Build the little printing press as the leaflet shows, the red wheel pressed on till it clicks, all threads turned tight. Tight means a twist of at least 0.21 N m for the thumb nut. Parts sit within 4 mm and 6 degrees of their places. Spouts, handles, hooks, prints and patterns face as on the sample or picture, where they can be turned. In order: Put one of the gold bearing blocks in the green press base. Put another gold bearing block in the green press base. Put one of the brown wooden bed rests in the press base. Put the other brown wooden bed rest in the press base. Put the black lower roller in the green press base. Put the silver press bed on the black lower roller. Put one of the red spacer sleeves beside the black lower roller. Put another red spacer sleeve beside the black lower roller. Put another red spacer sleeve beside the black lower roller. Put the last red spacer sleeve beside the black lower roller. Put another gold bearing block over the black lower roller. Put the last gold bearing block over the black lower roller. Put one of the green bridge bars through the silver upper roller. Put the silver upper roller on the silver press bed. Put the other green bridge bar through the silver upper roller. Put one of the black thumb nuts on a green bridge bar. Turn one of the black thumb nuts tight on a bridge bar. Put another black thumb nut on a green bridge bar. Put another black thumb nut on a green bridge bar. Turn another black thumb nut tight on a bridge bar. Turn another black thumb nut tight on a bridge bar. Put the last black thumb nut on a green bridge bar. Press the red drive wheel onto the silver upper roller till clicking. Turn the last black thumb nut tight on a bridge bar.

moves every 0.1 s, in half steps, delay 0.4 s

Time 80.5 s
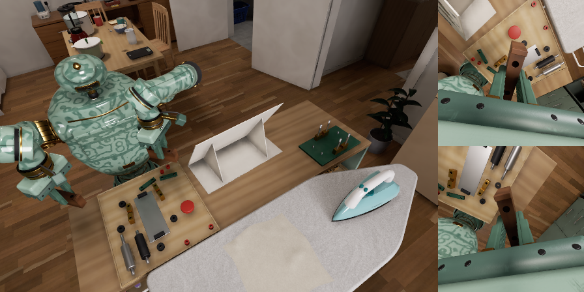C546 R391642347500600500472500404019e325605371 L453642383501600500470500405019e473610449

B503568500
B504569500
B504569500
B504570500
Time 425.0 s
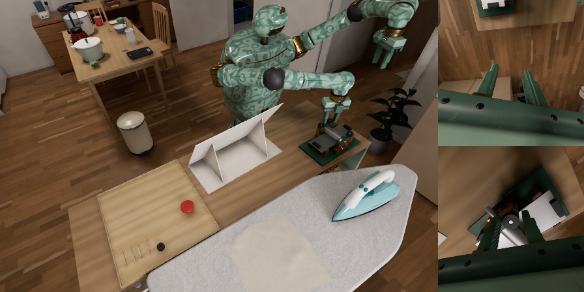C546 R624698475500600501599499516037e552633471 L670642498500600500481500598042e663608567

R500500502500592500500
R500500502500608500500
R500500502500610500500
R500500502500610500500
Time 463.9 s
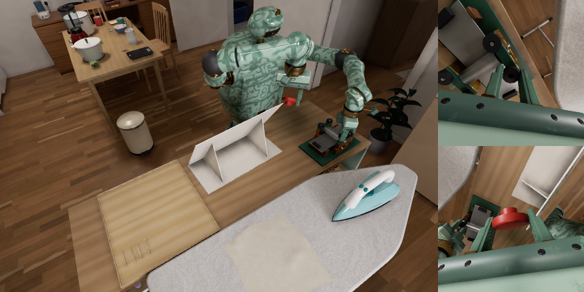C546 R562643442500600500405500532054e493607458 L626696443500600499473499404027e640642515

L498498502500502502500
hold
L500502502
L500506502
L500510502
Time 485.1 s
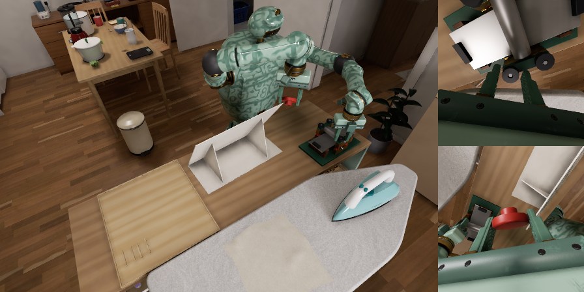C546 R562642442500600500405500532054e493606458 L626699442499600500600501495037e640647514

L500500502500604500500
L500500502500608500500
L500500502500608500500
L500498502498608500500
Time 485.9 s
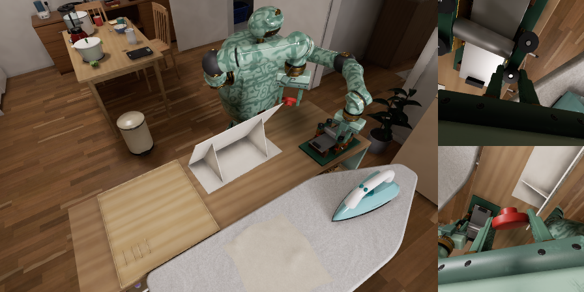C546 R562642442500600500405500532054e493606458 L626699442500600501559501419025e639645514

L498498504500606500500
L500498504500608500500
L500498504500608502500
L500498504500606502500
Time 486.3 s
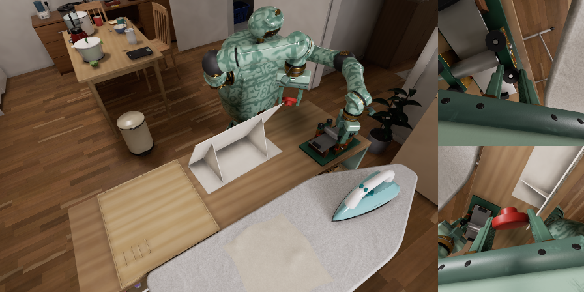C546 R562642442500600500405500532054e493606458 L626699442500600501484501401025e639643514

L500498504500606502500
L500498504500606502500
L500498506500608502500
L500498506500606502500
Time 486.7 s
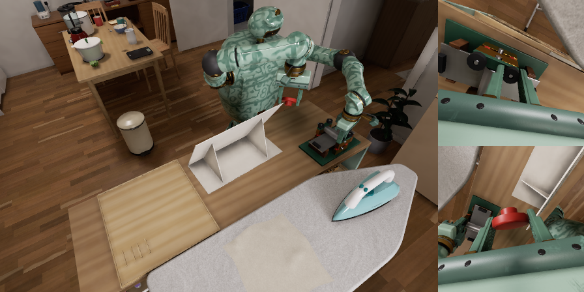C546 R562642442500600500405500532054e493606458 L626699442501600501414501450025e638641514

L502498506500608502500
L502498506500608502500
L502498504500608500500
L502498504500606500500
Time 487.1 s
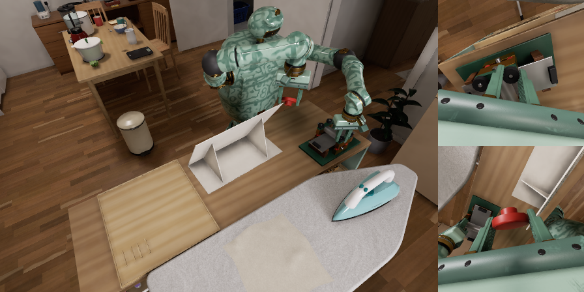C546 R562642442500600500405500532054e493606458 L626699442501600500401501516025e638640514

L502498504500608500500
L504498504500608500500
L504498504498608500500
L504498504498606500500
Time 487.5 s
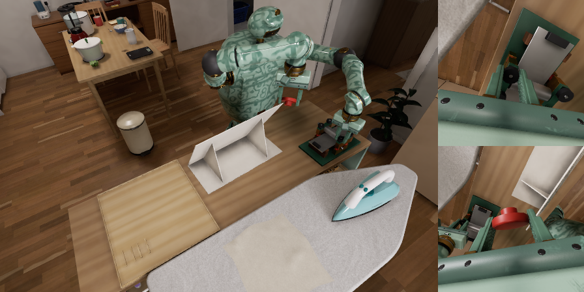C546 R562642442500600500405500532054e493606458 L626699442500600500441500581025e638639514

L504498502500608500500
L504498502500602502500
L504498502498578502500
L502498502498550500500
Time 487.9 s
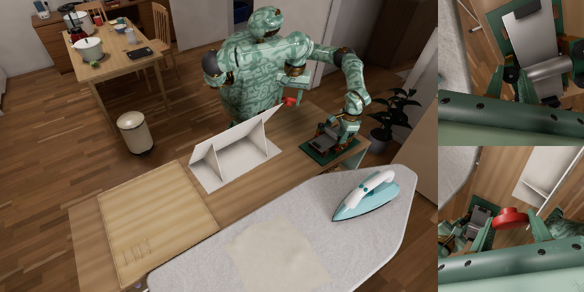C546 R562642442500600500405500532054e493606458 L626699442500600500516500599025e638638514

L502498502500526500500
hold
hold
hold
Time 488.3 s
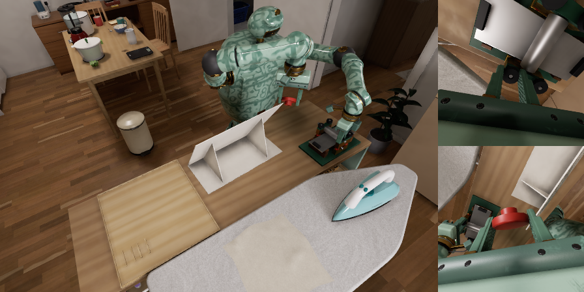C546 R562642442500600500405500532054e493606458 L626699442500600500576500564025e637638514

L502498502500486500512
L502498502500470500500
L502498502500438500500
L500498502500410500500
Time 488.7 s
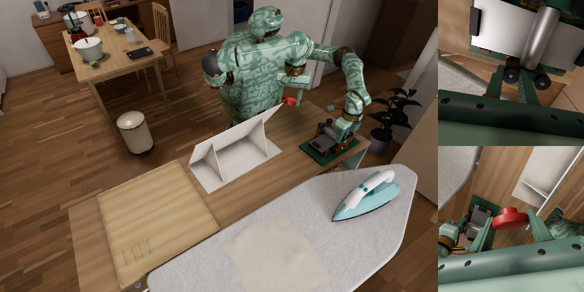C546 R562642442500600500405500532054e493606458 L626699442500600501584500555025e637638514

L500498500500394500500
L500498500500394500500
L498498502500394500500
L498498502500392500500
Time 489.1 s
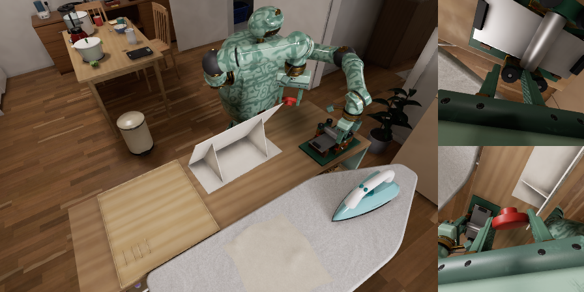C546 R562642442500600500405500532054e493606458 L626699443500600500569500573037e638638514

L500498500500392500500
L500498500500392498500
L500498502500394498500e504508500
L498498502500392500500
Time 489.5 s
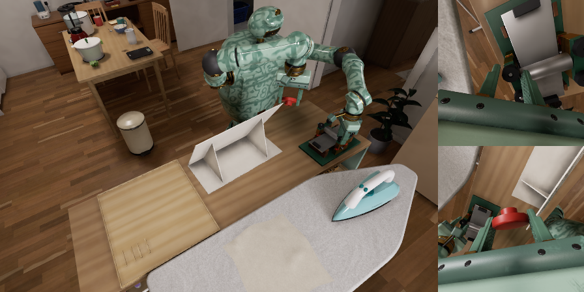C546 R562642442500600500405500532054e493606458 L626699443500600500498500600037e638638514

L500500502500394500500
L500500500500394500500
L500500502500392500500
L500498502500392500500
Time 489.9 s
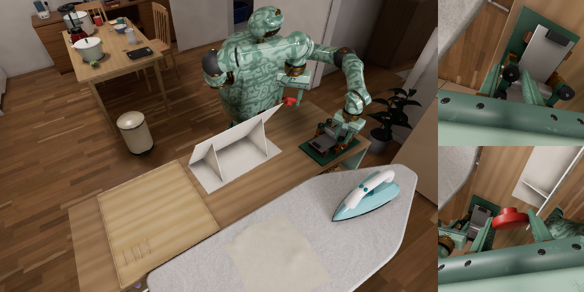C546 R562642442500600500405500532054e493606458 L626699442500600500427500569037e638639514

L500498502502392500500
L500498500502394500500
L498498500500392498500
L498498502500392498500
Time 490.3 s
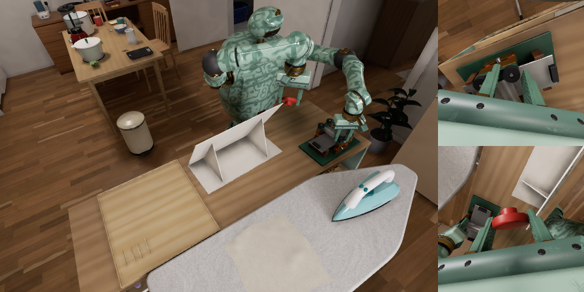C546 R562642442500600500405500532054e493606458 L626699443500600500400500498037e639641514

L500500502500394500500
L500500502500392500500
L500500502500392500500
L498498500500392500500
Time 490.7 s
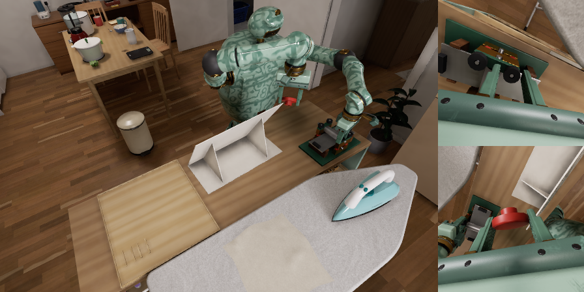C546 R562642442500600500405500532054e493606458 L626699442500600501431500427037e639641514

L500498500502394500500e498512498
L500498502502392500500
L500500502500392500500
L500498502500392500500
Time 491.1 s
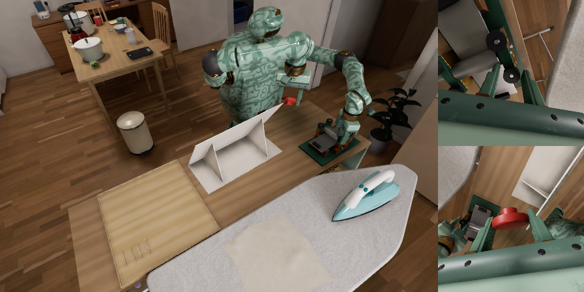C546 R562642442500600500405500532054e493606458 L626699443500600500513500401037e639643514

L498498502500392500500
L498500500502398500500
L500500500500422500500
L500500500500452500463
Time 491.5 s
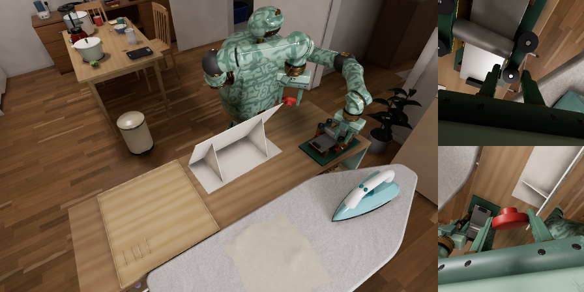C546 R562642442500600500405500532054e493606458 L626699443500600501573501432037e640645514

L500500502500486500500
L498500502500520500500
L500500502500558500500
L500500502500590500500
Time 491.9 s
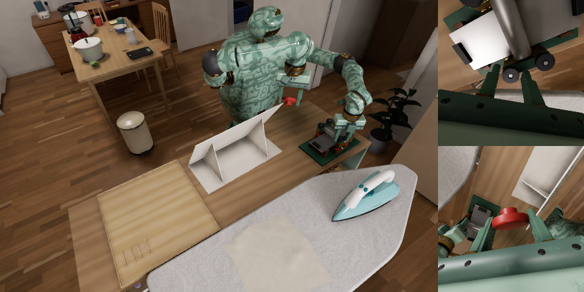C546 R562642442500600500405500532054e493606458 L626699442499600500600501495037e640647514

L500500502498604500500
L500500502498608500500
L500500502500608500500
L500500502500606500500
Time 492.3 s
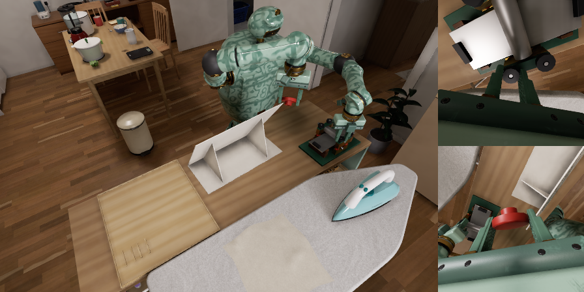C546 R562642442500600500405500532054e493606458 L626699442499600501599501484026e640646514

L500500502500608500500
L500500502498608500500
L500498502498608500500
L500498502500606500500
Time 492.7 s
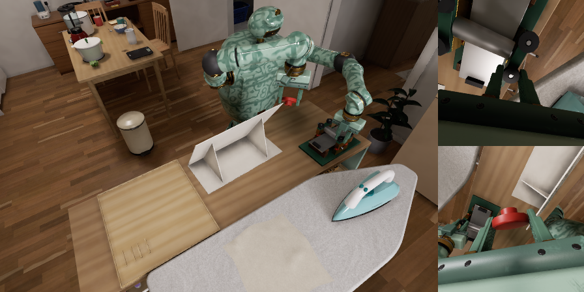C546 R562642442500600500405500532054e493606458 L626699442499600501559501420026e639644514

L500498504500606500500
L500498504498606500500
L500498504498608500500
L500498504498608500500
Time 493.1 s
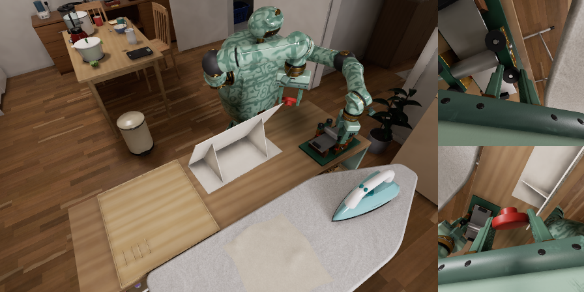C546 R562642442500600500405500532054e493606458 L626699442500600501484501401026e639643514

L500498504500608500500
L500498504500608500500
L502498504500606500500
L502498504500606502500
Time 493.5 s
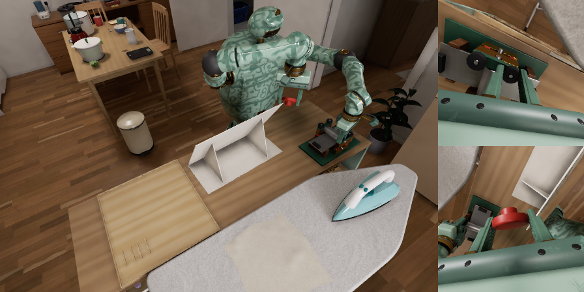C546 R562642442500600500405500532054e493606458 L626699442500600501419501441026e638641514

L502498504500606500500
L502498504500606500500
L502498504500606500500
L502498502500606500500
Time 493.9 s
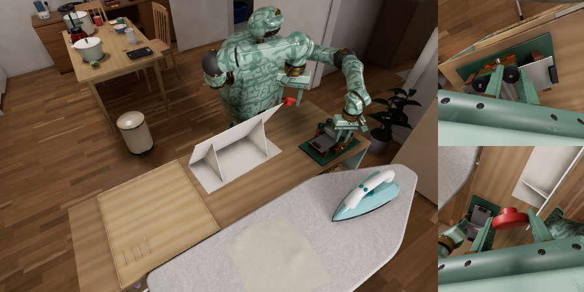C546 R562642442500600500405500532054e493606458 L626699442500600500401500517026e638640514

L500498502500608500500
L500498502500608500500
L500498502500608500500
L500498504500608500500
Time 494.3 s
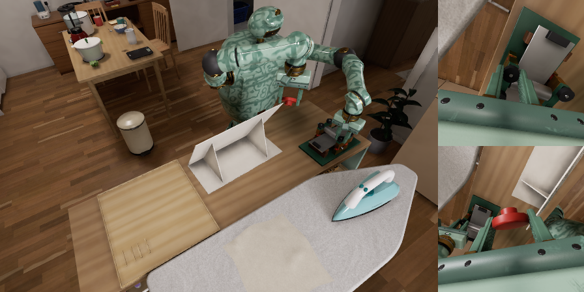C546 R562642442500600500405500532054e493606458 L626699442500600500441500581025e638639514

L500498504500608502500
L500498504500604502500
L500498504500580500500
L500498504498550500500
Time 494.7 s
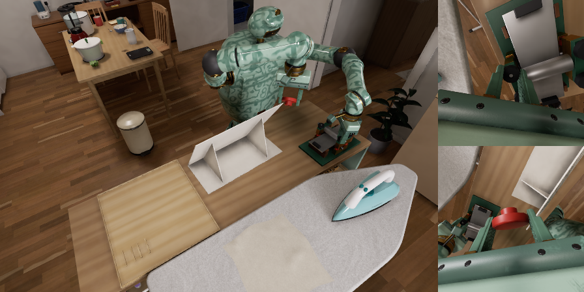C546 R562642442500600500405500532054e493606458 L626699442500600500516500599025e638638514

L500498504498524500500
hold
L500498504500500500500
hold
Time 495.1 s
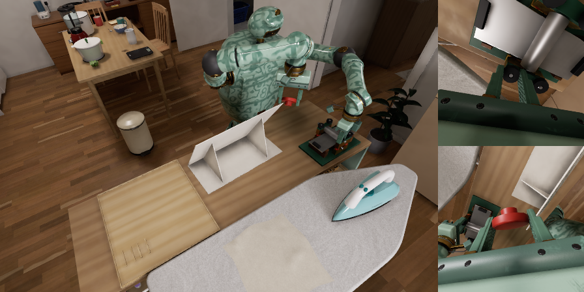C546 R562642442500600500405500532054e493606458 L626699442500600501577500564025e637638514

hold
L500498502500500500500
hold
hold
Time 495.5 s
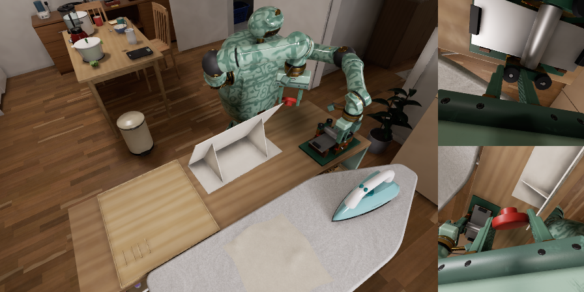C546 R562642442500600500405500532054e493606458 L626699442500600500583500555025e637638514

hold
L500498504500486500512
L502498504500470500500
L500498504500436500500
L500498502500406500500
L498498500500390500500
L500498500500386500500
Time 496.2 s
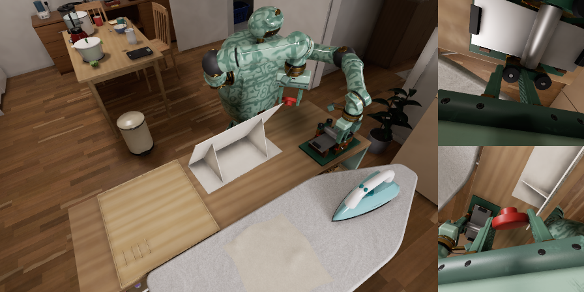C546 R562642442500600500405500532054e493606458 L626699442500600500582500558037e637638514

L500498502500386500500
L500498502500386500500
L498500500500388500500
L500500500500388500500
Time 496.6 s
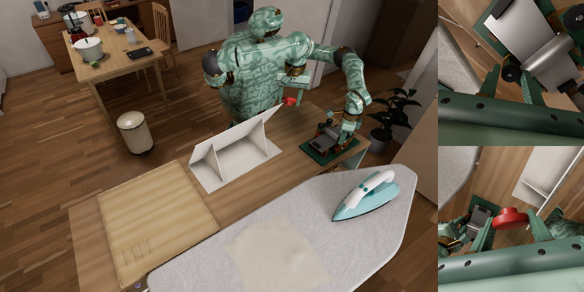C546 R562642442500600500405500532054e493606458 L626699443500600500534500594037e638638514

L500498502500386500500
L500498502500386500500
L498498502500388500500
L500498500502388500500
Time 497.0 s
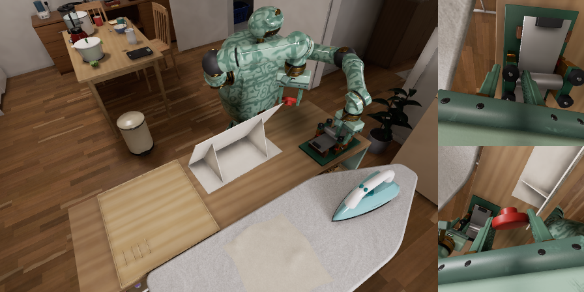C546 R562642442500600500405500532054e493606458 L626699442500600500453500588037e638639514

L500498500502386500500
L498500502502386498500
L498500502500388498500
L498498502500388500500
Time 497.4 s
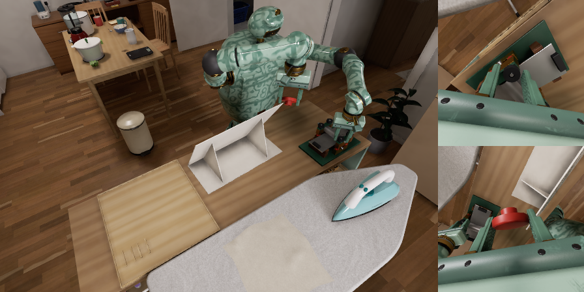C546 R562642442500600500405500532054e493606458 L626699443500600500403500525037e639639514

L500498502500388500500
L500498502500388500500
L500498500500388500500e502512496
L500498500502386500500
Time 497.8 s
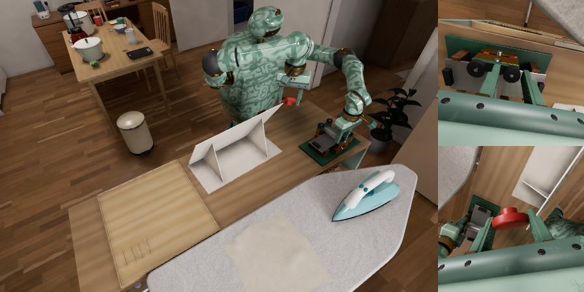C546 R562642442500600500405500532054e493606458 L626699442500600501417501445037e638640514

L500500502502386500500
L500500502500386498500
L500498502500388498500
L498498502500392500500
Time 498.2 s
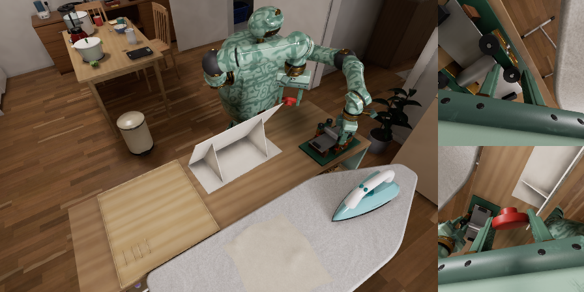C546 R562642442500600500405500532054e493606458 L626699442500600500484500401037e639642514

L498500502500416502500
L500502502500450500463
L500500500500488500500
L498498500500520500500
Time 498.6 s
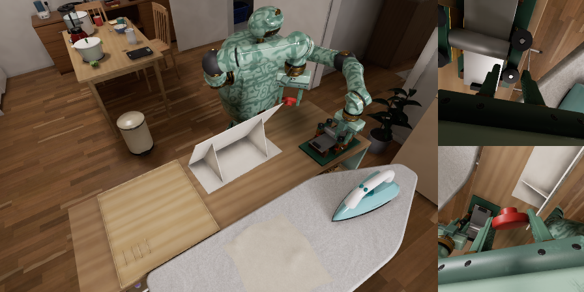C546 R562642442500600500405500532054e493606458 L626699443500600500562500422037e639643514

L500498500500558500500
L500498500500590500500
L500498500500606500500
L498498502500608500500
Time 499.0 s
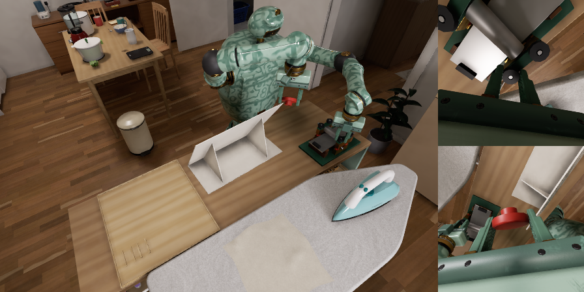C546 R562642442500600500405500532054e493606458 L626699443499600500588501452027e640644514

L498498502500606500500
L498498502500608500500
L498498502500610500500
L498498504500608502500
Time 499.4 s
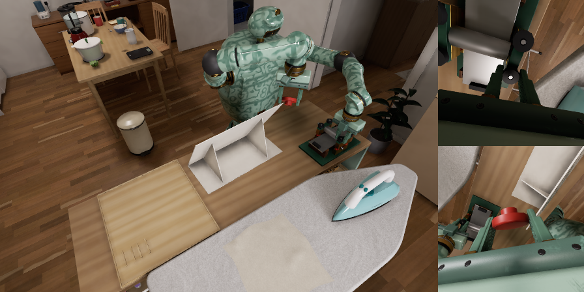C546 R562642442500600500405500532054e493606458 L626699443500600501548501412027e639643514

L498498504500608502500
L498498504500608502500
L498498506498608502500
L500498506498606502500
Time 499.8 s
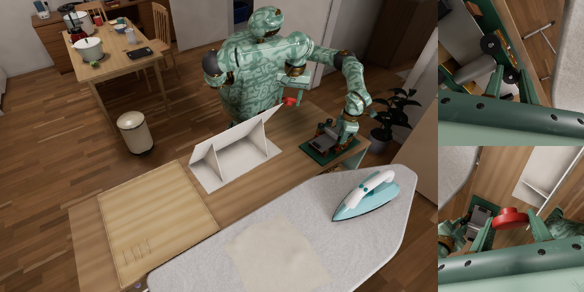C546 R562642442500600500405500532054e493606458 L626700442500600501472501404027e638642514

L500498506500608502500
L500498506500608500500
L502498506500608500500
L502498506500608500500
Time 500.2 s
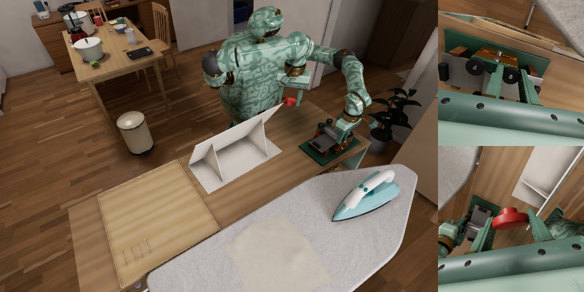C546 R562642442500600500405500532054e493606458 L626700442501600500412501452027e638640514

L502498506500608500500
L504498506500604500500
L504498506500584500500
L504498506500566500500
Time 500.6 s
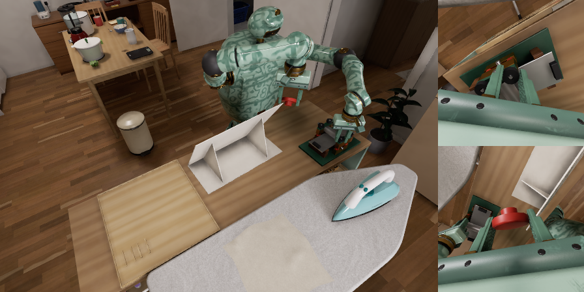C546 R562642442500600500405500532054e493606458 L626700442500600500404500529027e638639514

L506498506500556500500
L506498504500552500500
L506498504500552498500
L506498504500552498500
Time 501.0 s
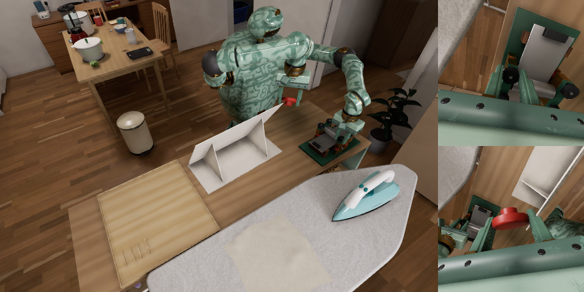C546 R562642442500600500405500532054e493606458 L625700442500600500448500585027e638639514

L506498504500552498500
L506498504500552498500
L506498502500554500500
L506498502500552500500
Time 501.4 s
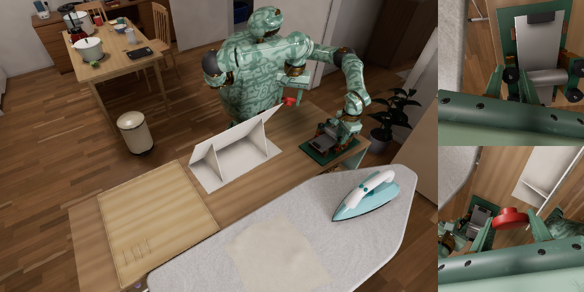C546 R562642442500600500405500532054e493606458 L625700442499600500486500599026e638638514

L506498502498540500500
L500500502500490500500
hold
hold
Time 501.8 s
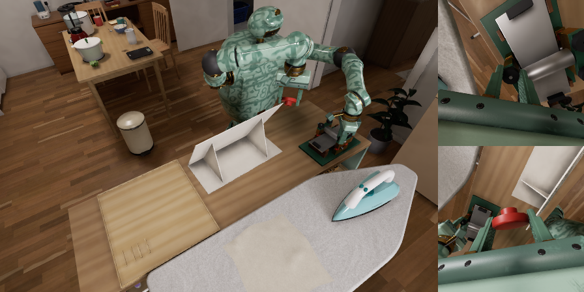C546 R562642442500600500405500532054e493606458 L625700442499600500524500597027e638638514

hold
hold
L502498502500504500500
L500498502500508500500
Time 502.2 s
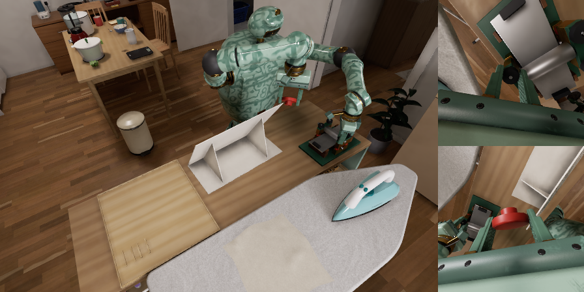C546 R562642442500600500405500532054e493606458 L625700442499600500530500595026e637638514

hold
hold
hold
L500498502500502500512
hold
